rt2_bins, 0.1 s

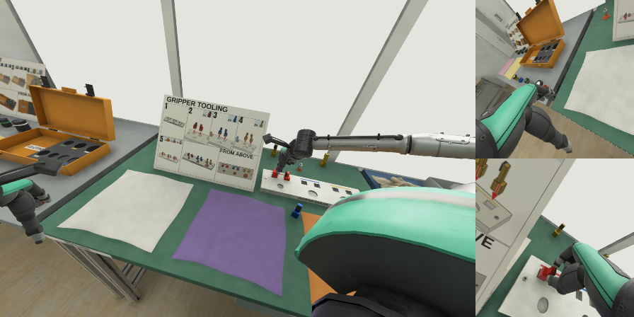R 391 -540 883, 8 0 -100, 59 -81 5, 3, tips 15 34 124, 16 59 126, 7 45 63, -10 43 56, -22 42 51. L 568 119 914, 0 0 -100, -100 0 0, 96, tips 15 12 123, 21 -106 124, 4 -106 125, -13 -107 122, -28 -104 102. Base. Head -40 29. Camera 143 -59 1275, 58 -57 -58, -64 -76 11

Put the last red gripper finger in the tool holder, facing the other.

0 128 128 127 128 128 128 255 128 128 128 128 128 128 128 128 128 128 128 128 128 128 128 128 128 128 128 128 128 0 128 128 128 128 128 128 128 128 128 128 128 128 128 128 128 128 128 128 128 128
